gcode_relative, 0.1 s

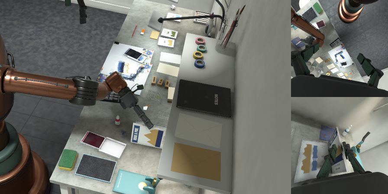R 677 -497 150, 24 -85 -46, -51 -52 69, 26. L 502 -95 569, 0 0 -100, 0 100 0, 138. Camera 37 -1219 1355, 44 53 -73, 83 -54 11

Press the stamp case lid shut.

T1 G91 G1 X7.0 Y6.8 Z-1.5 A2.8 B-2.4 C0.0 S26.0
